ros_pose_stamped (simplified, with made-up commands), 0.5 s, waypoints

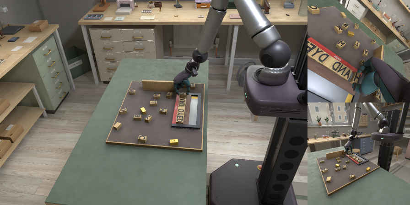R 442 -134 65, -14 1 -99, 99 1 -14, 19, tips 14 23 124, 15 69 125, 6 46 62, -10 43 55, -22 42 51. Base. Camera 336 1000 901, 18 -77 -62, -98 -18 -7
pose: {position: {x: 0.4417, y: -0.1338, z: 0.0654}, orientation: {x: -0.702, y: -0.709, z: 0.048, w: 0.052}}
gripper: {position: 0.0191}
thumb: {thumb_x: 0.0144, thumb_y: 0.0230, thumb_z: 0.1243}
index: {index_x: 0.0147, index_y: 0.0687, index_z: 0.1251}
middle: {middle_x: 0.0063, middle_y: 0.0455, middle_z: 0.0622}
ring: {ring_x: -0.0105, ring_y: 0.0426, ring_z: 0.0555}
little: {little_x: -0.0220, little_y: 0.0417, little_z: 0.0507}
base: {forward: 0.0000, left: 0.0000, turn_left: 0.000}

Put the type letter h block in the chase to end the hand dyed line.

pose: {position: {x: 0.4458, y: -0.1283, z: 0.0584}, orientation: {x: -0.704, y: -0.706, z: 0.046, w: 0.052}}
gripper: {position: 0.0033}
thumb: {thumb_x: 0.0161, thumb_y: 0.0371, thumb_z: 0.1213}
index: {index_x: 0.0166, index_y: 0.0552, index_z: 0.1219}
middle: {middle_x: 0.0063, middle_y: 0.0456, middle_z: 0.0622}
ring: {ring_x: -0.0102, ring_y: 0.0425, ring_z: 0.0556}
little: {little_x: -0.0210, little_y: 0.0402, little_z: 0.0520}
base: {forward: -0.0002, left: -0.0005, turn_left: 0.000}
